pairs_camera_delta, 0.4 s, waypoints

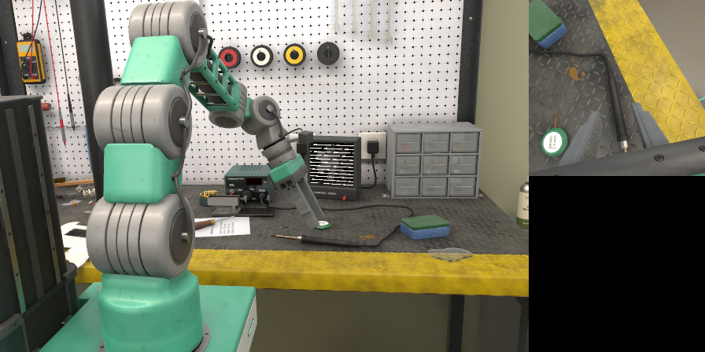R 113 95 1072, 48 88 6, -32 24 -92, 44. Camera 422, -4 -97 -24

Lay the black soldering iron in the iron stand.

position x=+17 y=+43 z=+7 rotation rx=+0.0 ry=+0.1 rz=+0.0
